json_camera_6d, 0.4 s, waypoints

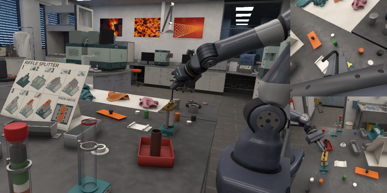R 126 -44 885, -42 45 79, 86 -7 50, 4. Base. Camera 341, 5 -97 -22
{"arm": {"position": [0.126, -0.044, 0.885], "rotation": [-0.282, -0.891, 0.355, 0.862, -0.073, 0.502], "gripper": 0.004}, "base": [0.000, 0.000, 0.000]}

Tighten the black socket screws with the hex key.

{"arm": {"position": [0.107, -0.057, 0.875], "rotation": [-0.440, -0.869, 0.225, 0.654, -0.138, 0.744], "gripper": 0.000}, "base": [0.000, 0.000, 0.000]}
